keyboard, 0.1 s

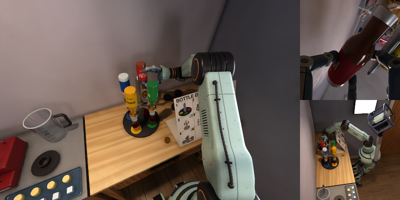R -36 393 553, -97 -11 -23, 24 -16 -96, 63, tips 0 -33 145, 34 27 147, -33 26 147. Base. Camera 712, 0 73 68, 100 0 0

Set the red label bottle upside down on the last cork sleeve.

> d1 f5 x14
